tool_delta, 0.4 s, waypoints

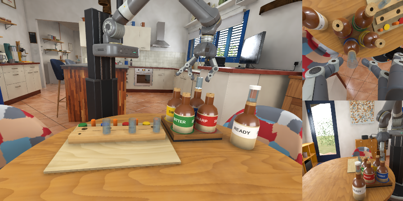R 268 69 786, -4 100 1, -96 -4 28, 54, tips 0 -40 176, 30 118 163, 0 38 178, -30 119 162. Camera 348, 1 26 97, 100 -5 0

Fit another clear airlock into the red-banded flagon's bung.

R581526477500500501501t500499500i500506494m500500500r500505496
